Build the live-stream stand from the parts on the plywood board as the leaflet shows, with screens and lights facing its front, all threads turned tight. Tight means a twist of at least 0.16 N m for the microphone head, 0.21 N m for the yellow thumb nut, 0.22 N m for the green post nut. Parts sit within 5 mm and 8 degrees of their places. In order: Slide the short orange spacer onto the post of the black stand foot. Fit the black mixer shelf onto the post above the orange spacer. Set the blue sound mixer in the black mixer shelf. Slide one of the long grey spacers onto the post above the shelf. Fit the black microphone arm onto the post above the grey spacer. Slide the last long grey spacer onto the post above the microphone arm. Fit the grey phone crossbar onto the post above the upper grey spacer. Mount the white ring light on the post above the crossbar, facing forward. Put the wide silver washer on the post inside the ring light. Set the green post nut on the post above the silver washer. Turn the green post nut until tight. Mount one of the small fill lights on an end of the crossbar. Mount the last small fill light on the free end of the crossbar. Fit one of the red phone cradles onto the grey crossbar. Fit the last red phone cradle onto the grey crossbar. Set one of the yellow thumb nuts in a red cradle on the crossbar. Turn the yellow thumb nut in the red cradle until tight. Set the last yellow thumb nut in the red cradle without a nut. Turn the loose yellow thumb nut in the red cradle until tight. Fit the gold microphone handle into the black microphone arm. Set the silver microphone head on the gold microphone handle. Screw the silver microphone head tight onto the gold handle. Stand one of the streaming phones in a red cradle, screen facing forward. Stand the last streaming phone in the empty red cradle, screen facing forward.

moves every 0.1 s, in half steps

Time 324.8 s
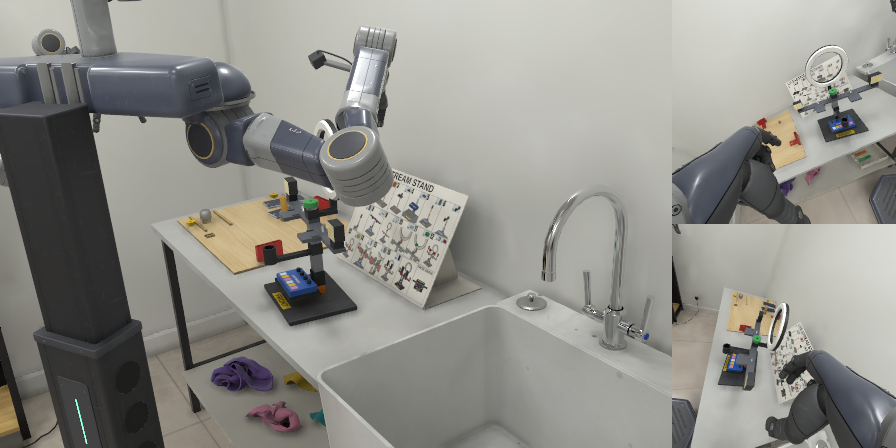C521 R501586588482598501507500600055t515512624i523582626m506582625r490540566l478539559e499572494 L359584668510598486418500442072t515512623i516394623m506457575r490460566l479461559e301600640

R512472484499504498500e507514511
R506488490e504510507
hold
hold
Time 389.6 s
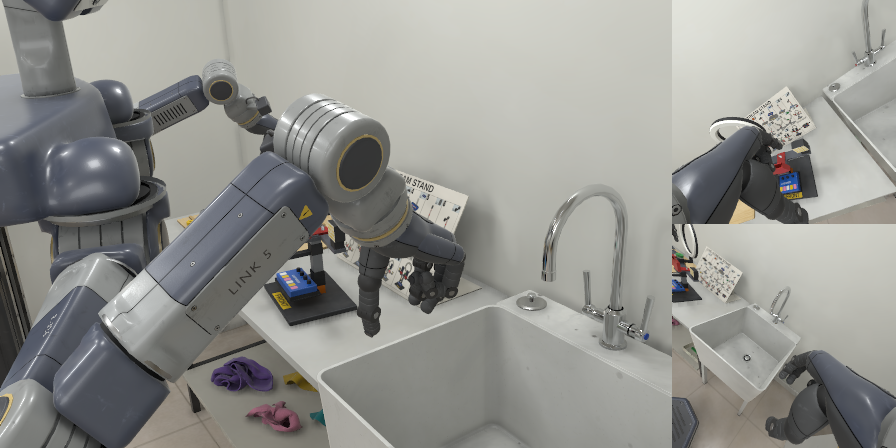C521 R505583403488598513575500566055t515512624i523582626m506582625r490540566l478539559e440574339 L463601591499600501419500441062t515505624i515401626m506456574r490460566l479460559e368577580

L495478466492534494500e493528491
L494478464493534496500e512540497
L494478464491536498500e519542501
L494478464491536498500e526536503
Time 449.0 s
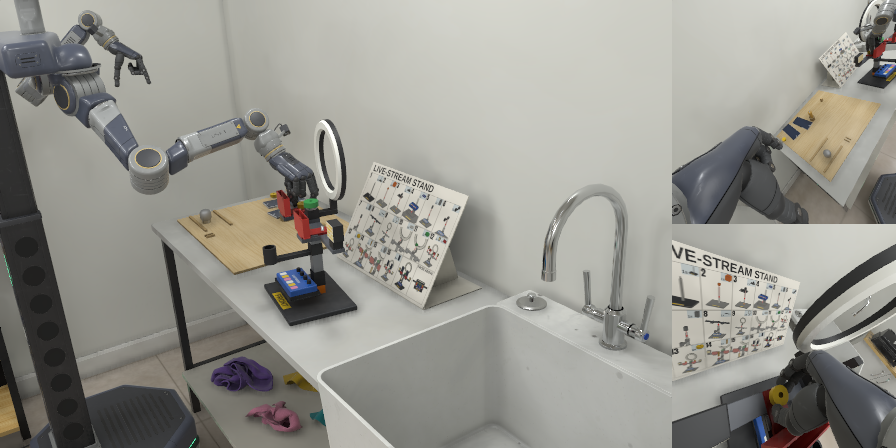C521 R464647678499600500583501444022t513529624i524567625m506566624r490540564l479539558e380608646 L322583836501598483400500491062t515505624i515401626m506456574r490460566l479460559e237583837

R502498499498612501500t503510497m500497499r500500497l501501497
R502498499498612501500t503509498l500500498
R501498498498606499500t501503499i500499500m500499500r500500501l500500501e560462591
R501496496498600501500t500499500i501501500m500501500
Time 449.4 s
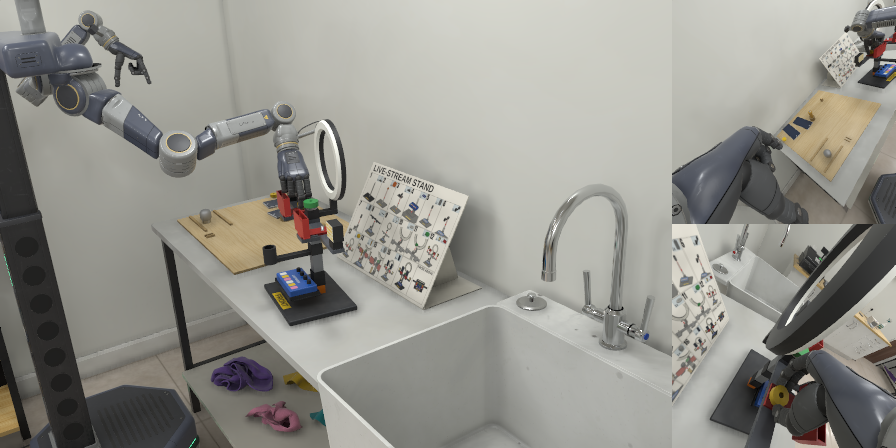C521 R465648679499600500515500401022t512529624i523567624m506565624r491540561l479539555e394603665 L322584836501598482400500491062t515505624i515401626m506456574r490460566l479460559e237583837

R499496496500572500500t501498500i501503500m500503500
R498498499t502497500i500505500m500504500
R497498497500478500500i500503500m500503500
R497498497500432500500i500500501
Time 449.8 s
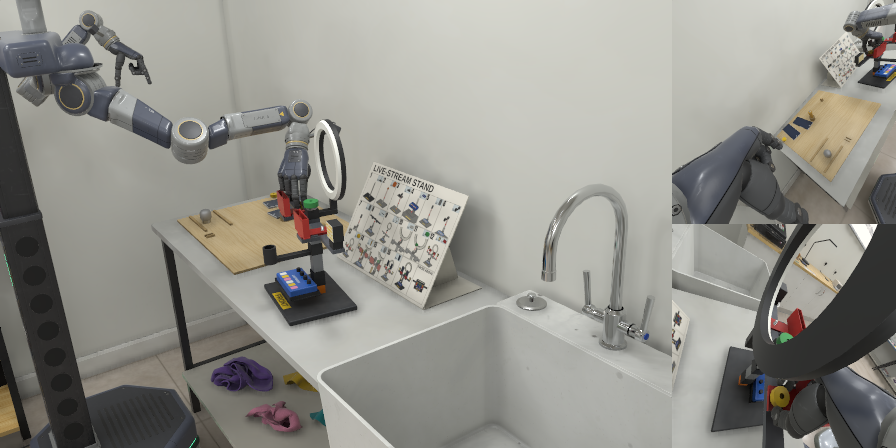C521 R465647678499600500492500400029t513525624i524570624m506569624r491540563l479539557e397600671 L322584836501598482400499491062t515505624i515401626m506456574r490460566l479460559e237583836

R497498497500404500500t501498500i500499500m500502500r500500501l500500501e454536417
R498498499500394500500t501498501i500500501r500500502l500500502
R498500499500392500500i500501500e438524411
R498500501499392498500m500501501
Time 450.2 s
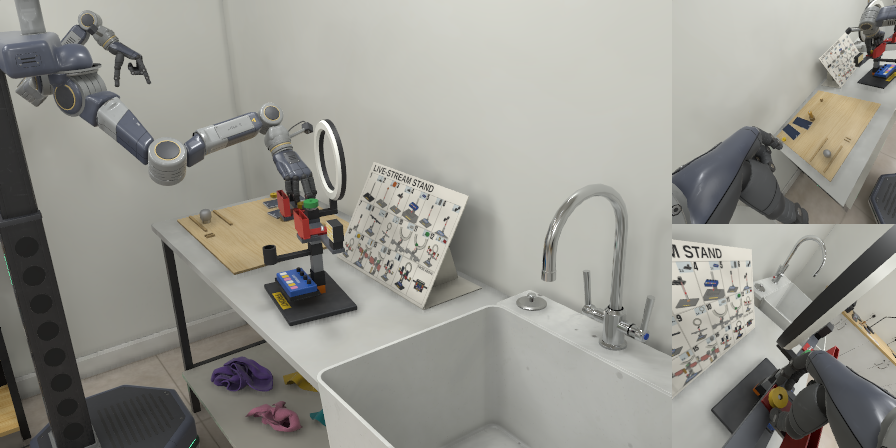C521 R465647678499600499564500423032t514523624i524570625m506571624r491540565l479539559e385607652 L322584836501598482400500491062t515505624i515401626m506456574r490460566l479460559e237583837

R498500501502390499500t501505500i500495500m500497501r500500501l500500501e436508424
R498498501502390499500t501506500i500496500
R499496498501416498500i500496500m500495500
R499496498501462498500t501502500i499500500m500499500
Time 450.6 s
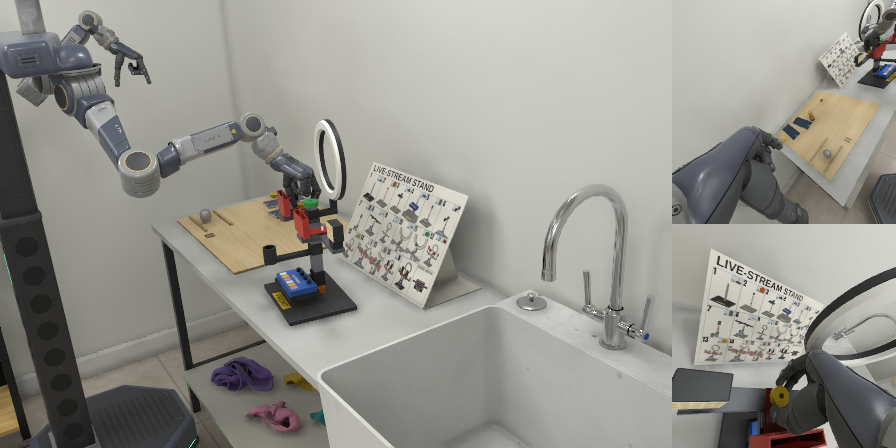C521 R465647679500600499599500489025t515527625i524567625m506568625r491540566l479539559e373608639 L322583836501598482400500491062t515505624i515401626m506456574r490460566l479460559e237583837

Rt500506498i499498499m500498499r499500499l500500499
Rt500512497i499495499m500496498r500500497l500500497
R499500498500528500500t501514496i500494499m500494498l501500497e513496509
R499500496500570500500m500495498r500500497
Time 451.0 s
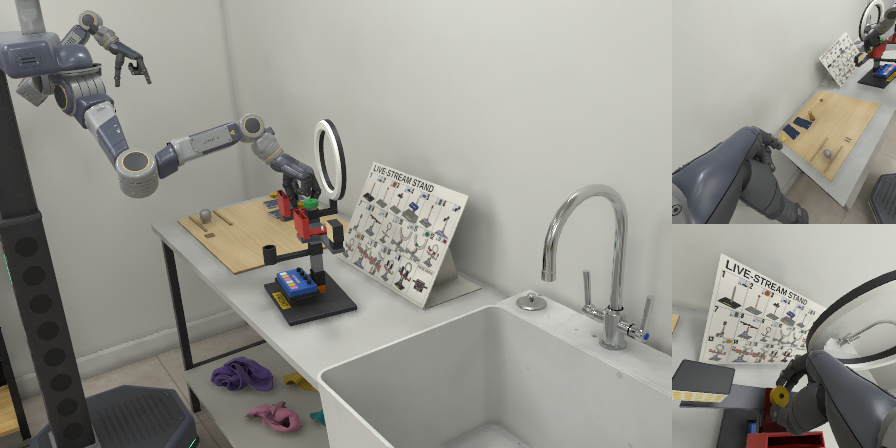C521 R465647679500600499599500484023t515528624i523566625m506566625r490540563l479539557e373608639 L322584836501598482400500491062t515505624i515401626m506456574r490460566l479460559e237583837

R501498498500598500500t501514496i499494498m500494498r500500497l501501498
R501498498500608500500l501501498e565492571
R501498496500610500500r500500497l500500498
R499498496500610500500t502514496i499494499r500500497l500500498
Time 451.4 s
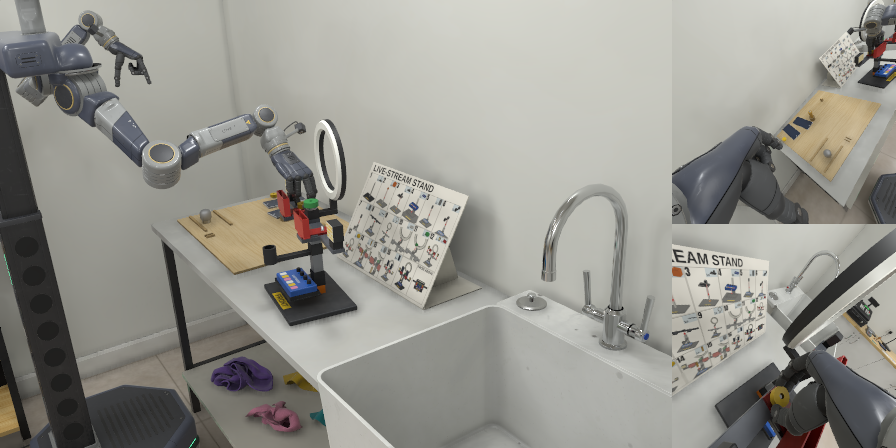C521 R465647679500600500559500419022t514528624i523565624m507566625r490540560l479540555e386608654 L322584836501598482400499491062t515505624i515401626m506456574r490460566l479460559e237583837

R499498496498608501500t501508498i500498499m500497499r500500499l500500499e565466592
R498498494499602502500t500501500i500501500m500501500r500500501l500500501
R497498497500586500500t500499500i500502500m500502500
R495498497500546500500t501498500i500504500m500503500
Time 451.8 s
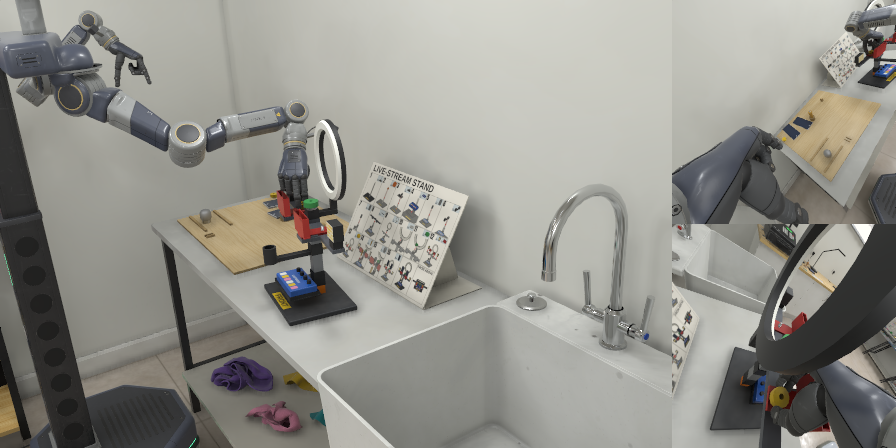C521 R465647678500600500488500401025t513526624i524566625m507567625r491540560l479540555e398600672 L322584836501598482400500491062t515505624i515401626m506456574r490460566l479460559e237583837

Rt501497500i500504500m500504500r500500501
R498500499500502500500m500503500
R498500499500500500500
hold
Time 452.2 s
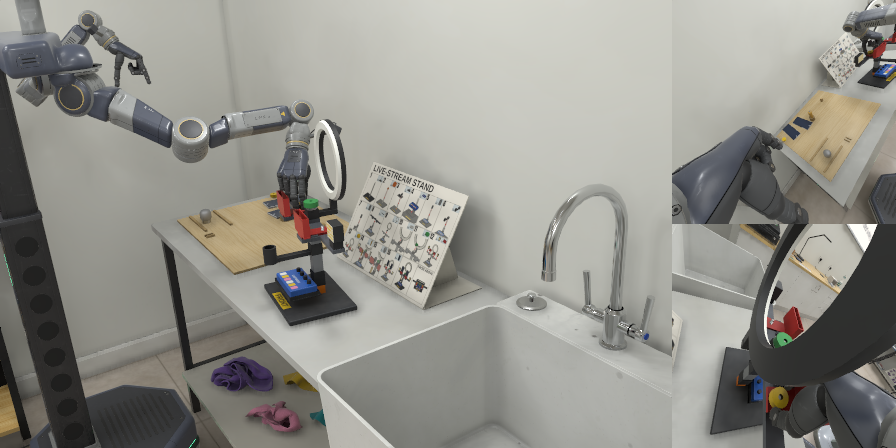C521 R465647678499600500482500402031t514524624i524570625m507571625r491540561l479540555e398599674 L322583836501598482400500491062t515505624i515401626m506456574r490460566l479460559e237583837

hold
hold
R499500498500458500500
R499500498500416500500e460536424
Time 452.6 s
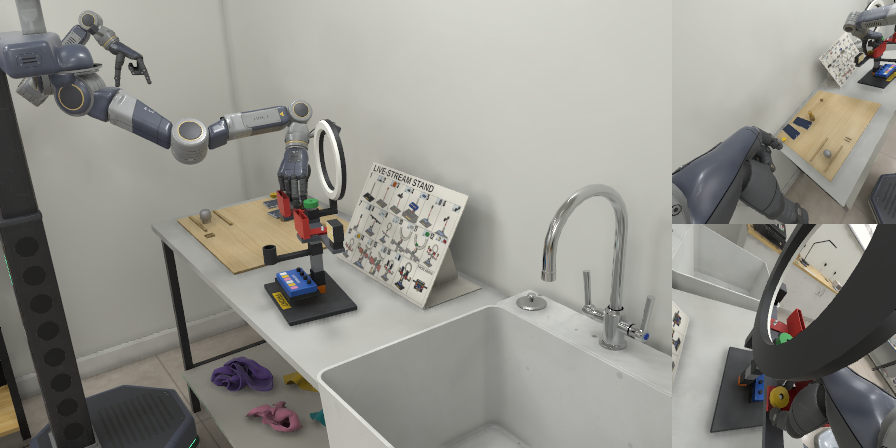C521 R465647678499600500495499400032t514524624i524570625m507571625r491540561l479540555e397601671 L322584836501598482400499491062t515505624i515401626m506456574r490460566l479460559e237583837

R497498497502398499500t500498500r500500502l500500502
R496498499502392499500i500501501r500500503
R498498499500392500500i500502501m500501501r499501503l500500503e437522414
R498500501500392500500t501503500i500500501m500499501r499501503l500500503
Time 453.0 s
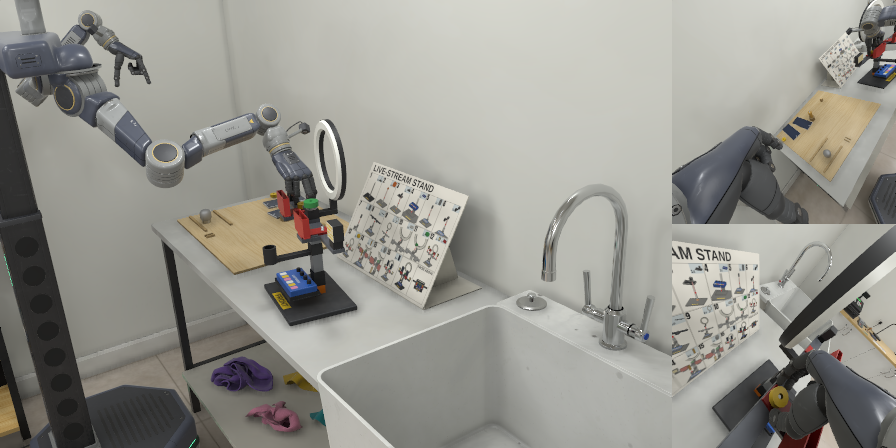C521 R465647678499600499568500427034t514522624i524571625m507571625r490540564l479539557e384608651 L322583836501598482400500491062t515505624i515401626m506456574r490460566l479460559e237583837

R498500501502390499500t501506500i500495500m500496500e436506426
R498498501502392499500m500495500
R499496496501430498500t500505500i500495500m500495500r500500501
R501496498501474498500t500503499i500499499m500499499r501500500
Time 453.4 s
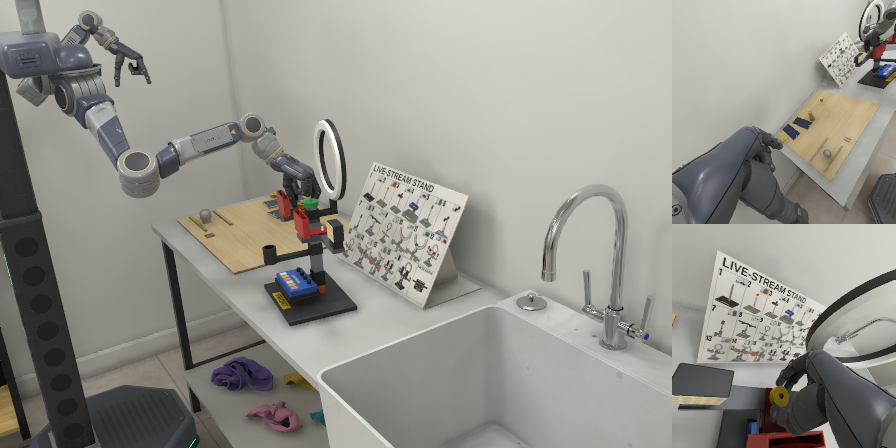C521 R465647678500600499600500490025t515527624i524567626m507567626r490540566l478539559e373609639 L322583836501598482400500491062t515505624i515401626m506456574r490460566l479460559e237583837

R499498498t500507498i499497499m499497499r500500498l501500498
R499498498502506499500t500511497i499496498m499496498r500500497
R499498498502530499500l501500497e513498511
R499498498500556500500t501512497i500494499m500495498r500500497
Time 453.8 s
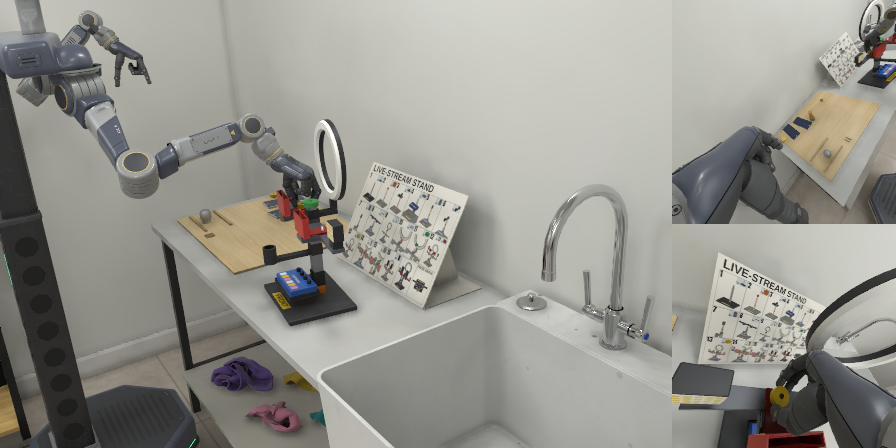C521 R465647679500600500599500483022t515528624i523566625m506566625r490540563l479540557e373609639 L322584836501598482400499491062t515505624i515401626m506456574r490460566l479460559e237583837

R499498498500572500500r500500497l501500498
R499498498500578500500t501510497i500495499l500500498
R499498498498578501500t500504499i499499499m500498499r500500501l500500499e550488553
R499498498498576501500t500499500i499501500m500501500l500500501
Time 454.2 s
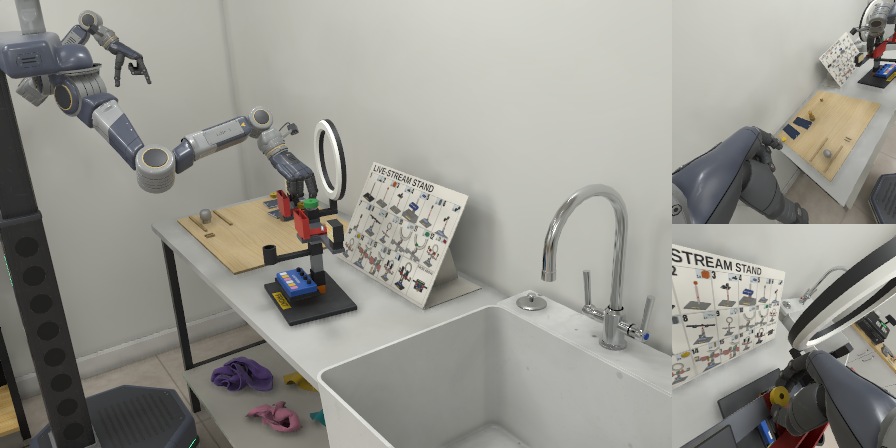C521 R465647679500600500574500433022t515528624i524565625m506566625r490540561l479540555e382609650 L322584836501598482400499491062t515505624i515401626m506456574r490460566l479460559e237583837

R498498499500552500500t500498500i499503500m500502500
R498498499500520500500t501498500i500504500m500504500
Rt501497500i500504500
Rt500498500
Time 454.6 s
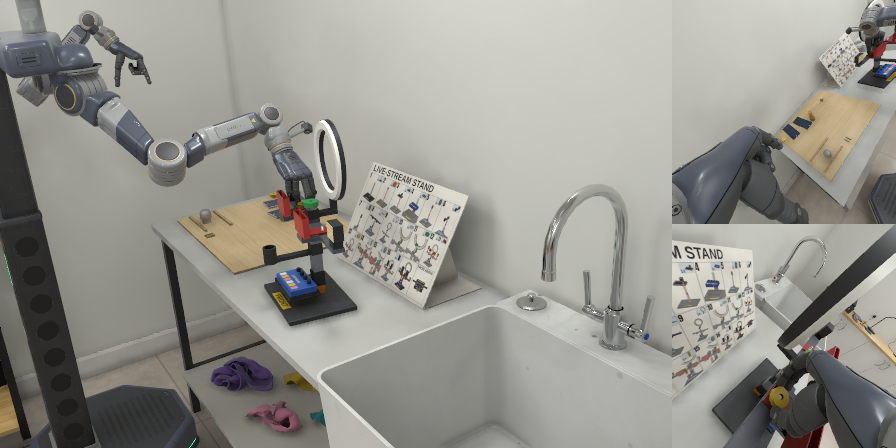C521 R465647678500600499556500417029t515525624i523569625m506570625r490540563l479540556e386607655 L322584836501598482400500491062t515505624i515401626m506456574r490460566l479460559e237583837

R498500499500498500500t500498500i500501500m500501500r500500501l500500501
R500500500500472500500t500498500i500501500m500501500r500500502l500500502
R500500500500440500500e466506453
R498500499500426500500t500498500i500502500r500500502l500500502
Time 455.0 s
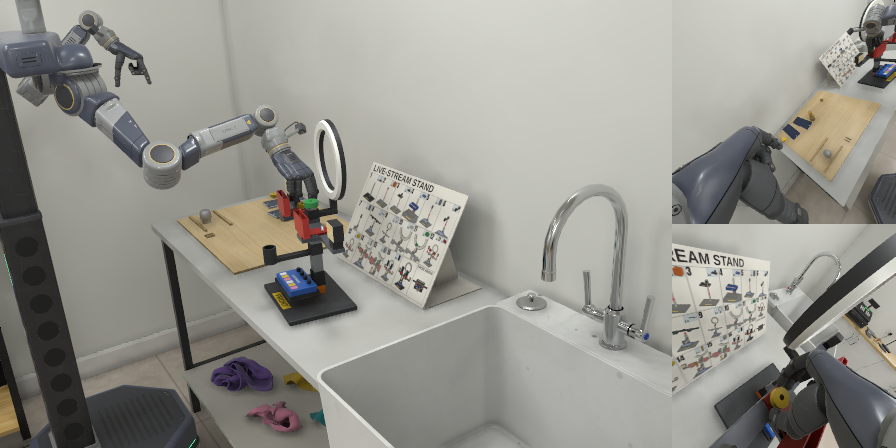C521 R465647679499600499573500432033t515523624i523570625m506571625r490540564l479540558e383608650 L322584836501598482400499491062t515505624i515401626m506456574r490460566l479460559e237583837

R495498497500422500500t500502501i500499501m500499501r500500502
R495498497502420499500t500504501i500494501m500496501e456500452
R498498499502424499500t500505500i500491500
R500498500501450498500t500506500i500494500m500494500
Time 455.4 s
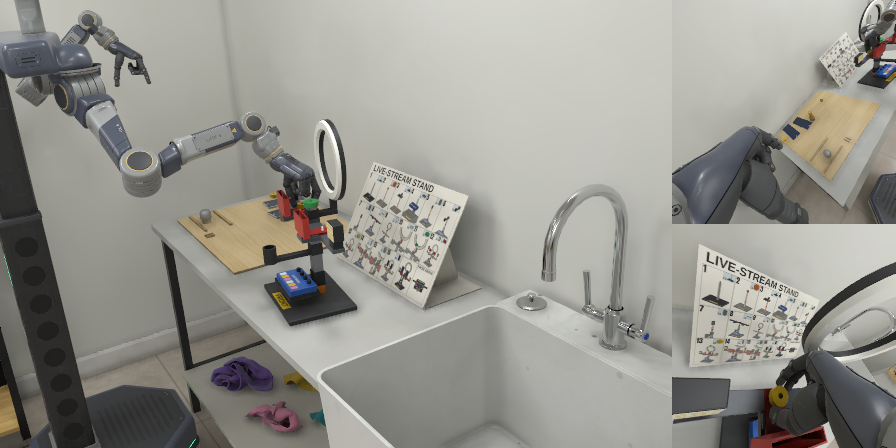C521 R465647678500600499599500484027t515526625i524567626m506568626r490540566l478540559e374608640 L322583836501598482400500491062t515505624i515401626m506456574r490460566l479460559e237583837

Rt500505500i500499500m500494500
Rt501509498i500496499m500496499r500500499
R498500499500504500500t502517495i499492498m500494497r500500497l501500498
R498500499500532500500t502520494i499490497m500493496
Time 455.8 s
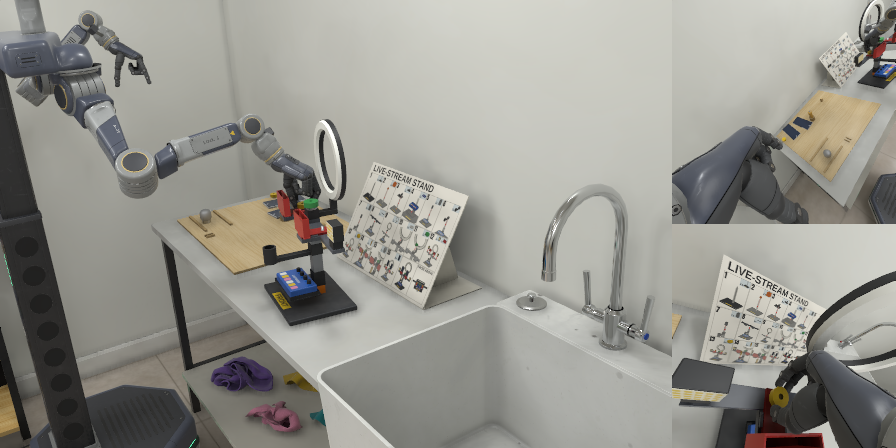C521 R465647678500600499600500491022t515528625i524565626m506565626r490540565l479540559e372609639 L322584836501598482400500491062t515505624i515401626m506456574r490460566l479460559e237583837

R498498501500564500500t501517494i499492497r500500497l501500497e531502531
R500498500500554500500t502519494i498489497m499490496r500500497
R499498498500522500500t503521494i498488497m499488496r500500497l500500498
Rt505523493r500500497l500500498
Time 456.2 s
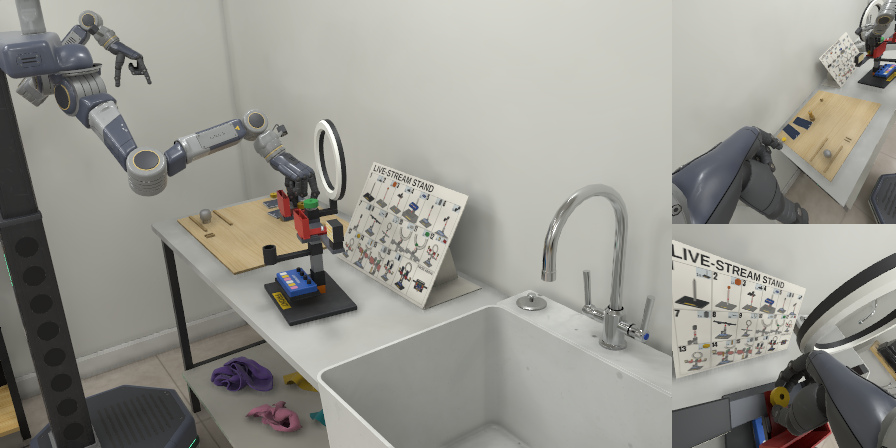C521 R465647679500600499591500459021t513528624i524563625m506566625r490540562l479540556e377609643 L322584836501598482400499491062t515505624i515401626m506456574r490460566l479460559e237583837

Rt505522493i498490497m500489496r500500497l500500498
R498498499500502500500l500501498
R498498499500532500500r500501497l500501498
R499498498500566500500t504520494m499490496l500501498
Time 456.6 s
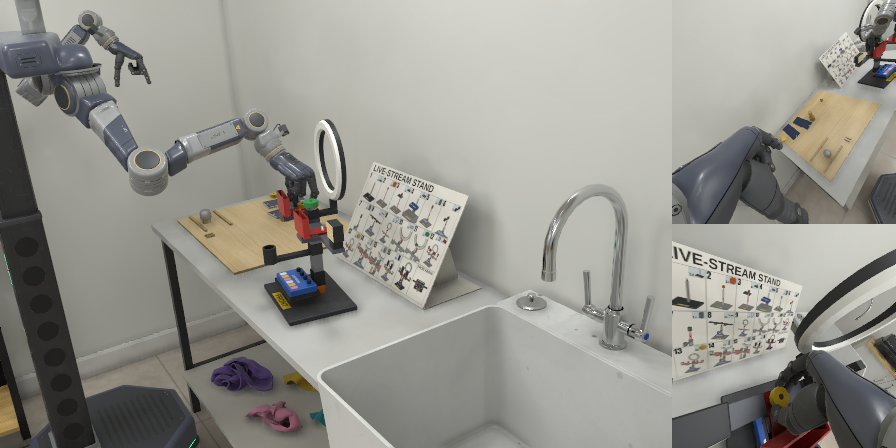C521 R465647678500600500587500450021t514529624i524563626m507565625r490540558l479540553e378609645 L322583836501598483400500491062t515505624i515401626m506456574r490460566l479460559e237583837

R498498501500556500500t504518495i498491497m499491497l500501498e538490539
R498498501498524501500t504514496i499493498m499493497r499501499
Rl500501499
Rt506516496m500492497r499501499
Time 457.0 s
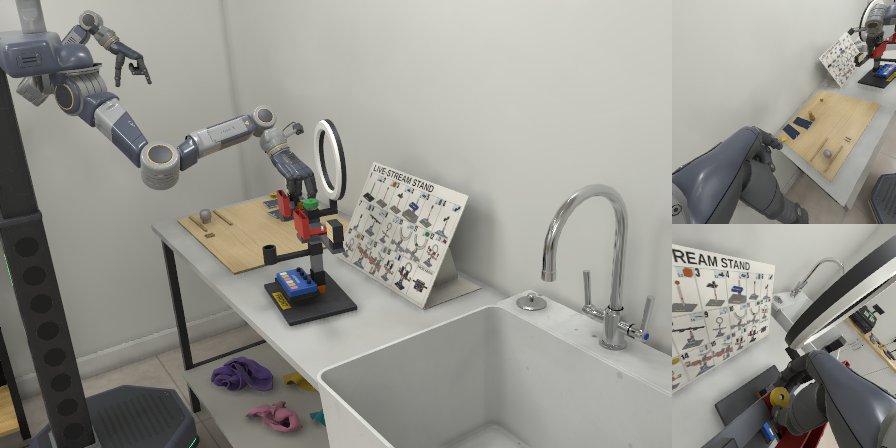C521 R465647679500600499572499430021t513528624i524563626m506566625r490541557l478542551e383608650 L322584836501598482400499491062t515505624i515401626m506456574r490460566l479460559e237583837

R497498497500502500500t506519495i498492498m500491497r500502499
R498498499500532500500t506520494i498491497m500490496
R499500498500566500500t506519494
R498500501500556500500t506518495m500491497
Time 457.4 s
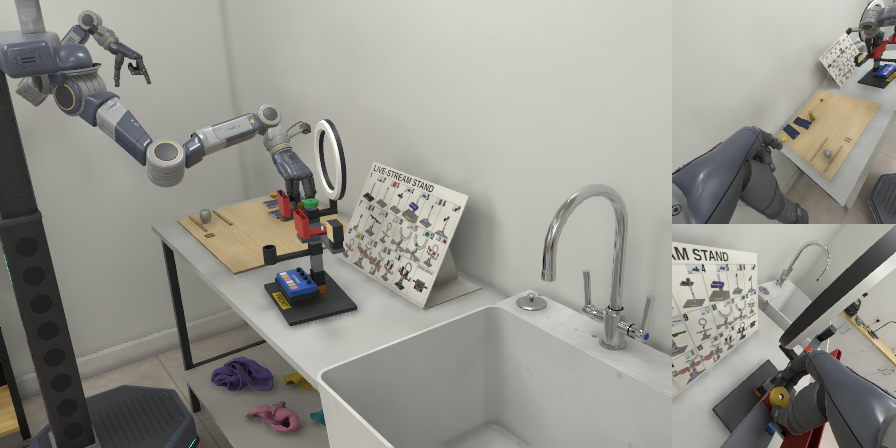C521 R465647678500600499553500415021t512528624i525563625m506565625r490543556l478542551e387607656 L322584836501598482400500491062t515505624i515401626m506456574r490460566l479460559e237583837

R498498501500524500500
Rt509518495
hold
R495498497500502500500t510517495
